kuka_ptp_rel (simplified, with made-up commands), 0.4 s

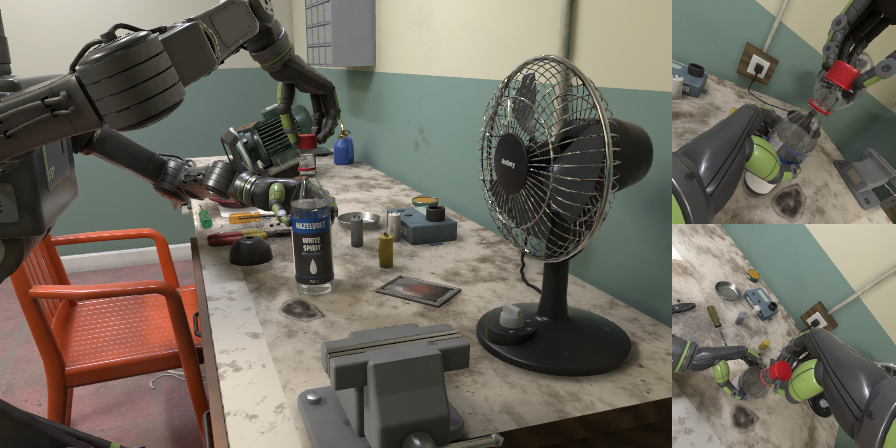R joints 107 39 -82 99 -97 75 -143, 521 -104 275, 1 0 -100, 90 43 1, 26, tips 15 26 124, 21 67 126, 4 67 125, -12 61 122, -28 63 109. L joints 51 25 -69 107 2 -38 127, 518 -103 136, 18 -92 -33, -98 -15 -11, 61, tips 15 -12 124, 22 -88 125, 5 -88 125, -12 -84 121, -28 -85 109. Torso joints 312. Camera 368 -1096 409, 19 94 -28, 98 -21 -3

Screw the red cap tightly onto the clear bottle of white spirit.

R: GRIP(11.7)
L: GRIP(46.3)
